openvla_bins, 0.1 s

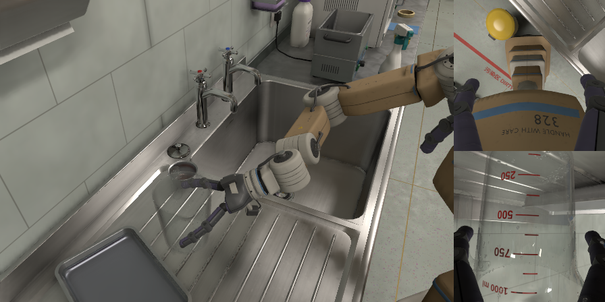R -88 127 763, -90 38 22, 7 63 -77, 126, tips 0 -80 143, 0 80 143. L 317 35 468, 1 78 63, -31 -59 74, 126, tips 0 75 146, 0 -74 147. Camera 1560, -1 -78 -63

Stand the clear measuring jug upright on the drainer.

128 128 128 128 128 128 255 128 128 128 128 128 128 128 128 128 128 128 128 255 128 128 128 128 128 128
